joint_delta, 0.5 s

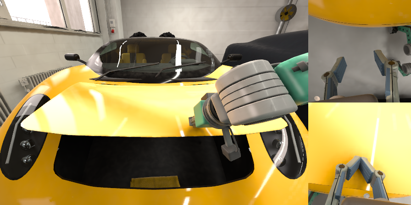R joints 129 33 74 133 -106 -78 101, 446 -127 824, 69 2 -72, 3 -100 0, 0. L joints 170 30 -30 128 -39 -33 -1, 305 517 675, 0 0 -100, 3 -100 0, 56. Torso joints 14. Base. Head 0 26. Camera 132 3 1049, 90 0 -44, 0 -100 0

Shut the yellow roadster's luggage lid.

R372470410497376539561500 L498500501499500500500500 B500500500
